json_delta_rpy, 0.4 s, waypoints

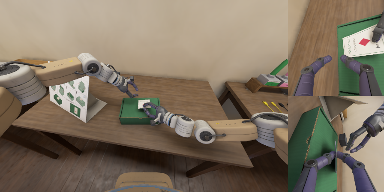R 463 -4 120, 65 71 -27, 38 0 93, 0, tips 0 -7 146, 0 6 146. L 565 49 148, 27 -58 -76, -95 -2 -32, 20, tips 0 19 146, 0 -18 147. Base. Head 0 44. Camera 107 0 559, 72 0 -70, 0 -100 0

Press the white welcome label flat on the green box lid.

{"right": {"position": {"x": -2.7, "y": -0.3, "z": -0.3}, "thumb": {"thumb_x": 0.0, "thumb_y": 5.7, "thumb_z": -2.3}, "index": {"index_x": 0.0, "index_y": -9.2, "index_z": -4.3}}, "left": {"position": {"x": -3.9, "y": -43.1, "z": -35.2}, "thumb": {"thumb_x": 0.0, "thumb_y": -0.7, "thumb_z": -0.4}, "index": {"index_x": 0.0, "index_y": -0.6, "index_z": -0.3}}, "base": {"forward": -0.1, "left": -0.1, "turn_left": 0.0}}
